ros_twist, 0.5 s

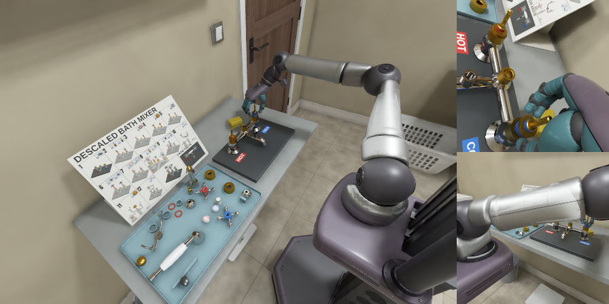R 593 -198 939, 3 -1 -100, 59 81 1, 34, tips 15 21 124, 23 70 125, 6 71 126, -10 40 61, -22 41 55. Base. Camera 121 470 1504, 50 -50 -71, -76 -65 -9

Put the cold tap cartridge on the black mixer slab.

twist: {linear: {x: -0.003, y: -0.003, z: 0.034}, angular: {x: 0.01, y: 0.05, z: 0.00}}
gripper: {position: 0.034}
thumb: {thumb_x: 0.000, thumb_y: 0.000, thumb_z: 0.000}
index: {index_x: 0.000, index_y: 0.000, index_z: 0.000}
middle: {middle_x: 0.000, middle_y: 0.000, middle_z: 0.000}
ring: {ring_x: 0.000, ring_y: -0.001, ring_z: 0.004}
little: {little_x: 0.002, little_y: -0.003, little_z: 0.007}
cmd_vel: {linear: {x: 0.000, y: 0.000}, angular: {z: 0.000}}
